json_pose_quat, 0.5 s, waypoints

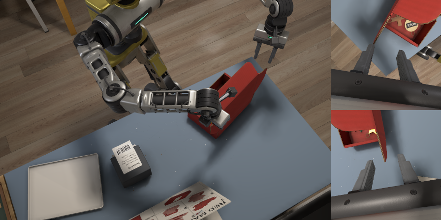R 578 -153 241, 4 26 -97, 100 -3 3, 44. L 563 181 238, 8 -24 -97, -96 -27 -2, 44. Base. Camera 792 -608 1235, -33 34 -88, 76 65 -4
{"right": {"position": [0.578, -0.153, 0.241], "rotation": [0.080, -0.709, -0.692, -0.105], "gripper": 0.044}, "left": {"position": [0.563, 0.181, 0.238], "rotation": [0.070, 0.789, -0.601, 0.107], "gripper": 0.044}, "base": [0.000, 0.000, 0.000]}

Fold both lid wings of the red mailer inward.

{"right": {"position": [0.578, -0.153, 0.240]}, "left": {"position": [0.572, 0.180, 0.239], "rotation": [0.072, 0.751, -0.647, 0.107]}}
